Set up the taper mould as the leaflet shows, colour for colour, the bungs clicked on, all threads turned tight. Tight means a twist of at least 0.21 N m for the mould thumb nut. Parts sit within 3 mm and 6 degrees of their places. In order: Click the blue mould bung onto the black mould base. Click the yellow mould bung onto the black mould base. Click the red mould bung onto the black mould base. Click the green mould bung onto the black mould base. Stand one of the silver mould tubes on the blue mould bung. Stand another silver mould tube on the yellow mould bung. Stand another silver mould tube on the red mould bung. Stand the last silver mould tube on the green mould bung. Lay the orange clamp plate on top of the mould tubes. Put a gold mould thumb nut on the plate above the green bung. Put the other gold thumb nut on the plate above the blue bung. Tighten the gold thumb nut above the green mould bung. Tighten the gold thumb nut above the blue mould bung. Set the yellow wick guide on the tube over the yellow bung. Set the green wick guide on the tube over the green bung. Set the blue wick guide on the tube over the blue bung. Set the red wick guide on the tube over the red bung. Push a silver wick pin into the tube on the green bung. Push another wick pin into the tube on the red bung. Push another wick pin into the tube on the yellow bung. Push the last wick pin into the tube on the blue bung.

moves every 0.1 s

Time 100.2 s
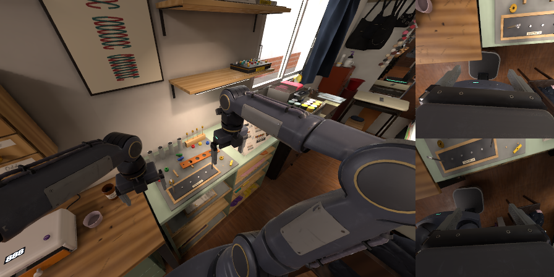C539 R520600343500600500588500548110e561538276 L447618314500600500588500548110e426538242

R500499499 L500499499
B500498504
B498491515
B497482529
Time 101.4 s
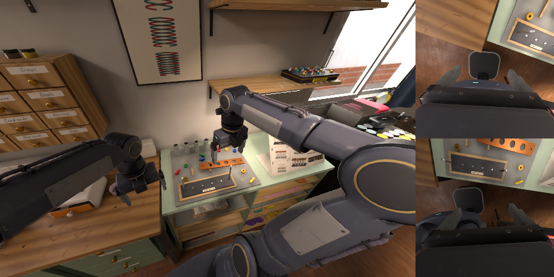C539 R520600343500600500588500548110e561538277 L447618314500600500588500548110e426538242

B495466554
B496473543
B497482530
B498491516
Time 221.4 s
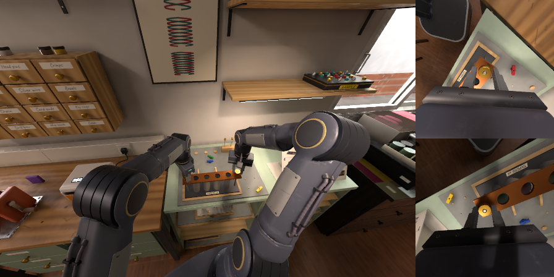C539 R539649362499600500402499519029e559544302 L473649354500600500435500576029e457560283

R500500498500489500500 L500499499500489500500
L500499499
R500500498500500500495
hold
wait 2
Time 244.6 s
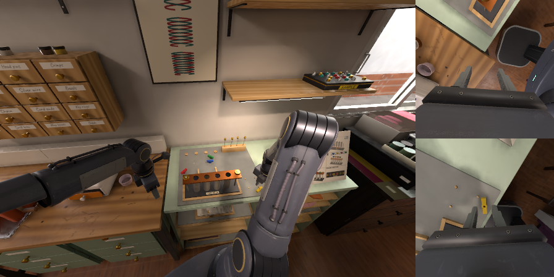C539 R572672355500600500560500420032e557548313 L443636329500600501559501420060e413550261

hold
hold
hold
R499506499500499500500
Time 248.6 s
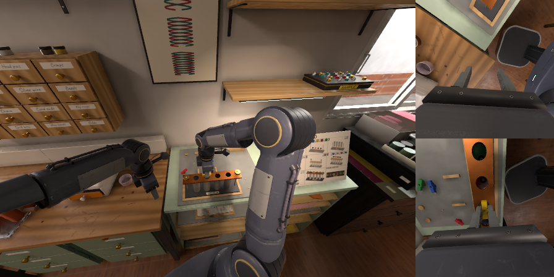C539 R499647357500600500513500401014e538541306 L443636329500600500560500420060e413550261

R500511500
R500509499
R500505498
hold
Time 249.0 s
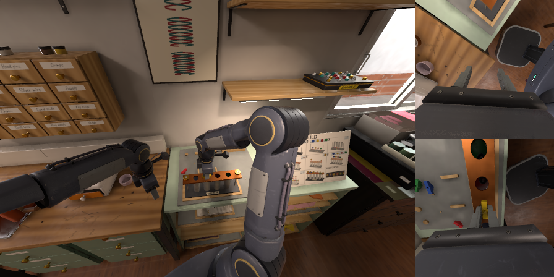C539 R499651357500600500513500401014e536542308 L443636329500600500560500420060e413550261

R500500499
hold
R500500499500500500512
hold
R500499499
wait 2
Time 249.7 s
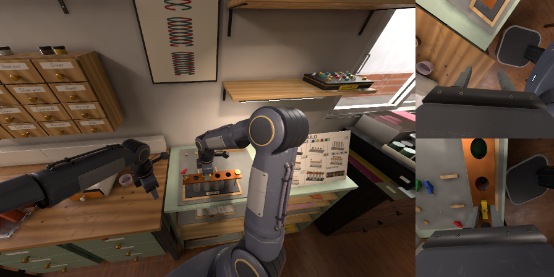C539 R499651357500600500513500401026e536542308 L443636329500600500560500420060e413550261

hold
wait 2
R501489500500501500500
R501479502
R501481513501503500500
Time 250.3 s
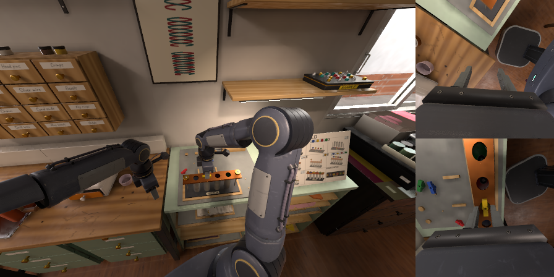C539 R499648357500600500512500401026e537541306 L443636329500600500560500420060e414550261

R502489527501506500500
R505501542500511500500e488513525
R506511553500514500506e483520535
R506518557500517500500
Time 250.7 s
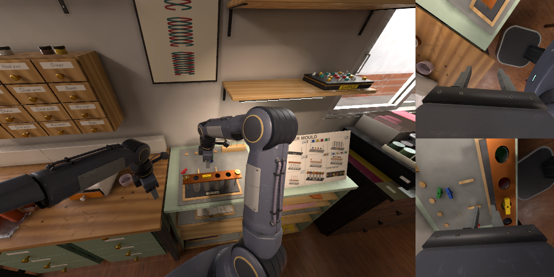C539 R501645371500600500500500400026e533546316 L443636329500600500560500420060e413550261

R506522557500519500500
R506524553501519500500
R506526553501519500500
R506527548501516500500
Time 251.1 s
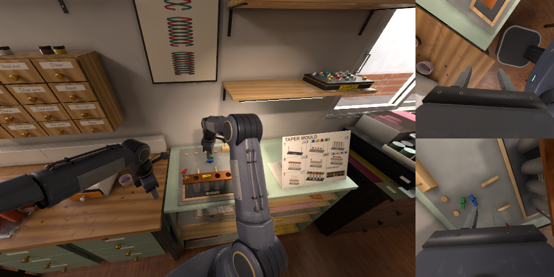C539 R504657399501600499469500405032e524561333 L443636328500600500560501420060e414550261

R505527542501513500500
R503523533501510501500
R502521524501507501500
R501518514501504500500
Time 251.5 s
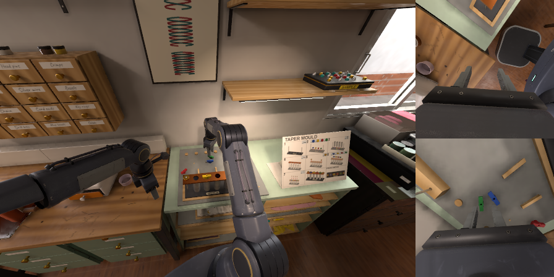C539 R506668415500600499454499411032e521578344 L443636328500600500560500420060e414550261

R501513506
R500506501
hold
hold
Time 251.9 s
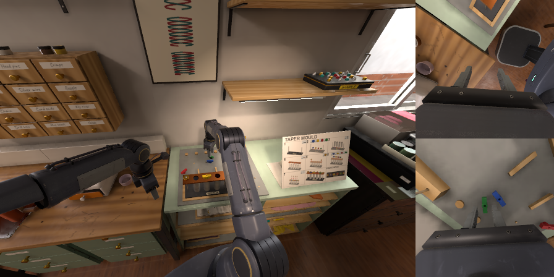C539 R506672417500600500453500412032e520581346 L443636328500600500560500420060e414550261

hold
hold
R500506499500502500500
R500513499500503500500
R501514499
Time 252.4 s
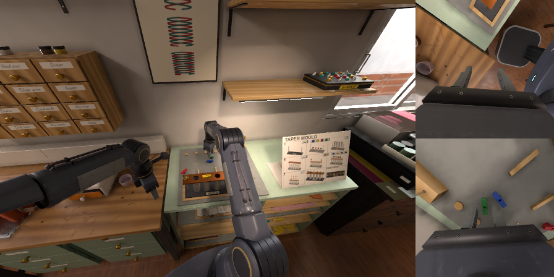C539 R506675417500600500451500413032e520583346 L443636328500600500560500420060e414550261

R500510498500501500477
R500504498
R500501499
hold
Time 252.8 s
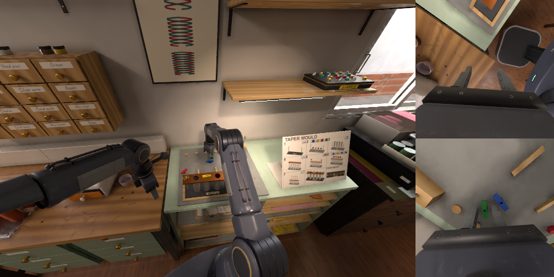C539 R506678417500600500450500413025e520585347 L443636328500600500560500420060e414550261

hold
hold
hold
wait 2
R500486498501499500500
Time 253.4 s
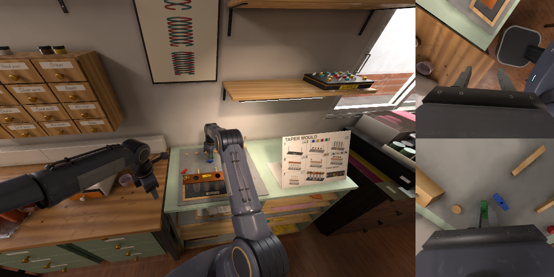C539 R506678416500600500450500413014e520585347 L443636328500600500560500420060e414550261

R500471496501497500500
R503457489500494500500
R507449480499490500500
R512450469500486500500
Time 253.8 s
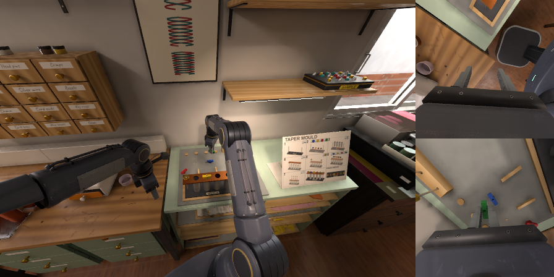C539 R507661412500600500459500409014e523572341 L443636328500600500560500420060e414550261

R516455458500484499500e524453466
R518463450499482499500
R519471446499482500500
R521479443499482500500
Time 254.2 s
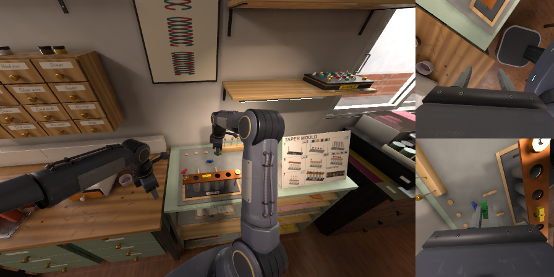C539 R516644389500600501487501401014e534552323 L443636328500600500560500420060e413550261

R522484441499483500500
R520490445499485499500
R518496451500488499500
R515503460500491500500
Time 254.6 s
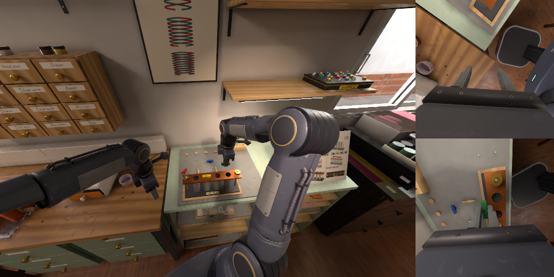C539 R524641367500600501508501400014e547542305 L443636329500600500560500420060e413550261

R511507469499494500500
R506511482
R503511493
R501507497
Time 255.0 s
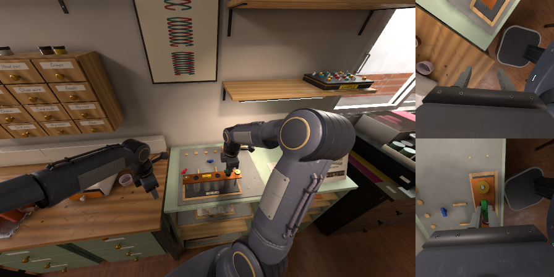C539 R527645360501600500512500401014e549541301 L443636329500600500560500420060e413550261

hold
R500499499
hold
hold
R500505499
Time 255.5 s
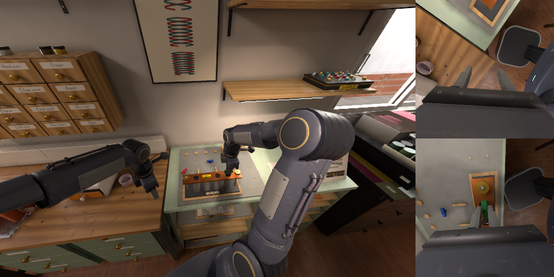C539 R527645360500600500512500401014e549541301 L443636329500600500560500420060e413550261

R500510499
R500511499
R500510499
R500505498
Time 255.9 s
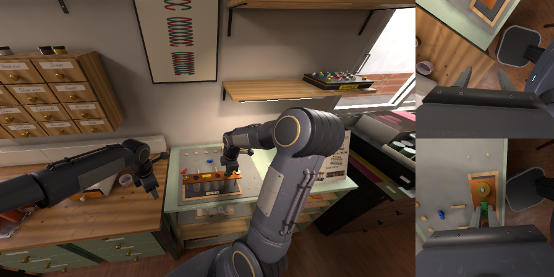C539 R527650360501600500512500401014e548541304 L443636329500600500560500420060e413550261

R500501498
hold
hold
R500500499500500500512
R500499499
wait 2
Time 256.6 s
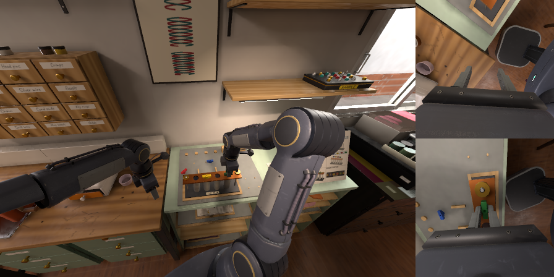C539 R527650360500600500512500401023e548541304 L443636329500600500560500420060e413550261

hold
hold
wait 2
R499488499 L500492493
R498478502 L501485486
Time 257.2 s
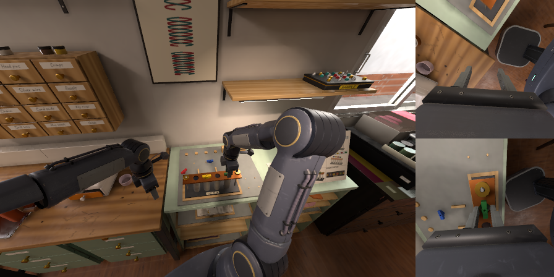C539 R527649360501600500512500401026e548541302 L443635328500600500560500420060e413549260

R493481513 L502481482
R486491527500500500506 L502481483
R479506541 L501485488499500500500
R475517550500499500500 L501490491
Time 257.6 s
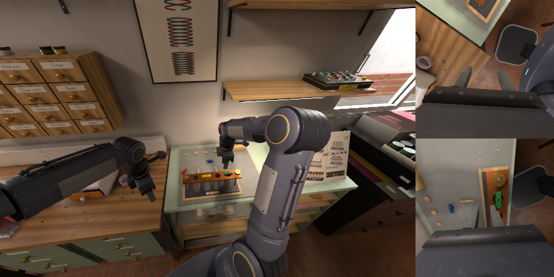C539 R523644369500600500512500401026e543544310 L444628322500600501560501420060e414546253

R473526553 L500494495
R475529549 L500498497
R477531546
R479532543
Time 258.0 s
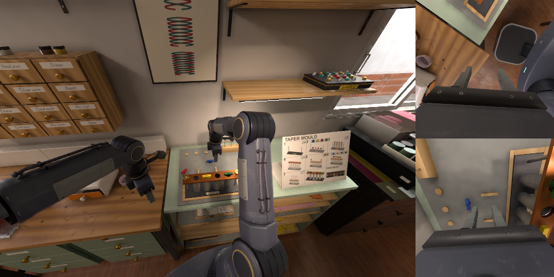C539 R510658394501600499513499401032e530558331 L444626320500600500560500420060e414545251

R483530534501499501500
R487526525
R493520514
R497515505
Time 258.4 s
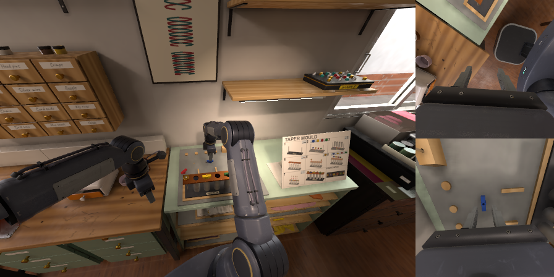C539 R505670406500600499513499401032e525572341 L444626320500600500560500420060e414545251

R500508501e501507504
Re503503502
L500499499
hold
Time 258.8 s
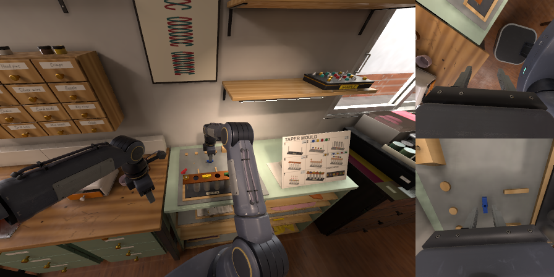C539 R504672407500600500513500401032e525573342 L444626320500600500560500420060e414545251

hold
R500506499
R500513499
R500514499
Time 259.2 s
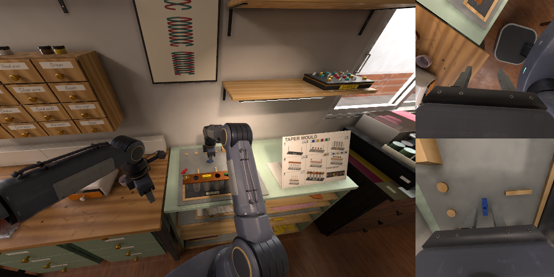C539 R504675407500600500513500401032e525575343 L444626320500600500560500420060e414545251

R500510499500500500477
R500505499
hold
hold
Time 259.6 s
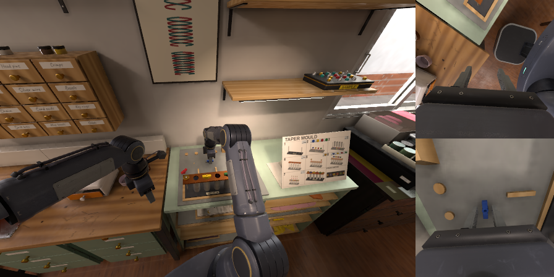C539 R504678407500600500513500401029e524576344 L444626320500600500560500420060e414545251

hold
hold
hold
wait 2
R500488498
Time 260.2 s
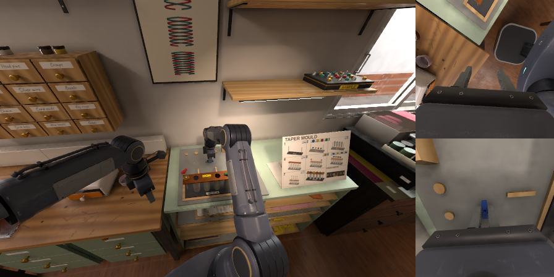C539 R504678407500600500513500401014e524576344 L444626320500600500560500420060e414545251

R499475496
R496463487
R492456476
R487456465
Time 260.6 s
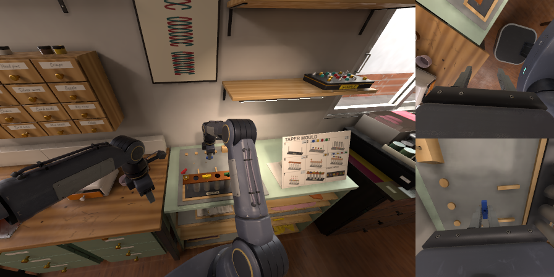C539 R503664401500600500513500401014e525566337 L444626320500600500560500420060e414545251

R484461458
R483466453500501499500
R482471450
R481475448
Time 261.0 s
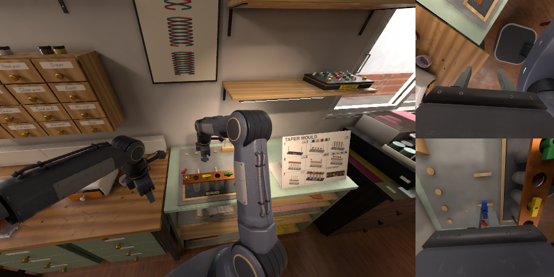C539 R495649382500600501513501401014e527551322 L444626320500600500560500420060e414545251

R481479448
R483486454
R485491459e508490482
R488497467
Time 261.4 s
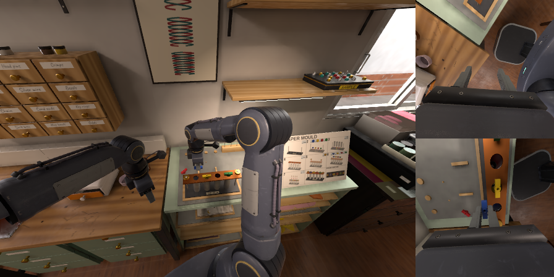C539 R488642362501600501513501401014e530543310 L444626320500600500560500420060e414545252

R492502475
R495507486
R498510494
R500507498
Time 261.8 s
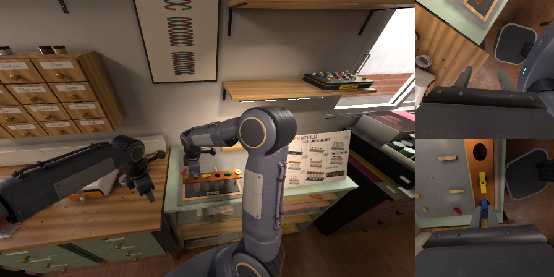C539 R485645355501600500513500401014e530542308 L444626320500600500560500420060e414545252

R500502499500500501500
hold
R501499499
hold
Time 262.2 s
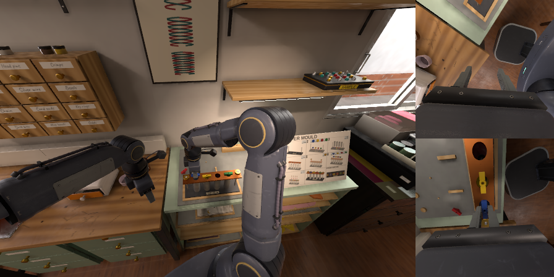C539 R485646355500600500513500401014e530542308 L444626320500600500560500420060e414545251

hold
R500499499
hold
R500500499
R501505499
R501510499500499500500
R501511499
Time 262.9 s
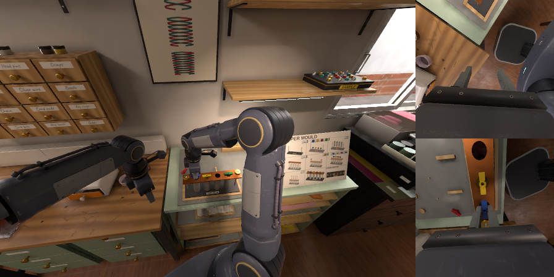C539 R485647355500600500513500401014e529543309 L444626320500600500560500420060e414545252

R500510499
R500505500
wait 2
R500500499500500500512
R500499499
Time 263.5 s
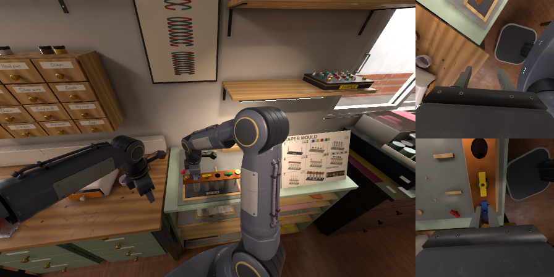C539 R485650355500600500513500401014e528544311 L444626320500600500560500420060e414545252

hold
hold
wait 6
R501500499
hold
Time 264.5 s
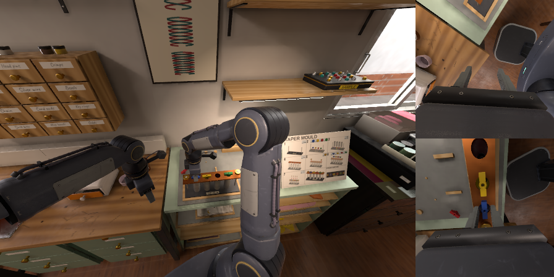C539 R485651355500600500513500401026e528544310 L444626320500600500560500420060e414545251

hold
hold
R500487500500499500500
R499476502500498500500
R492477511501494500500
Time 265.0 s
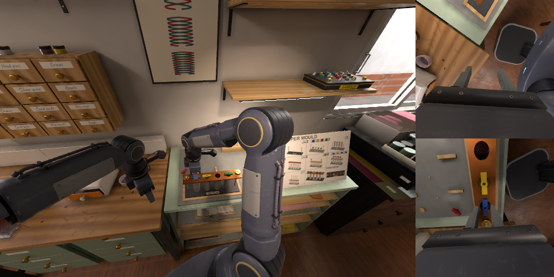C539 R485645356500600500515500401026e530543309 L444626320500600500560500420060e414545251

R484485521500490500506
R476500533500483500500
R470513541500477500500
R470526541500474499500
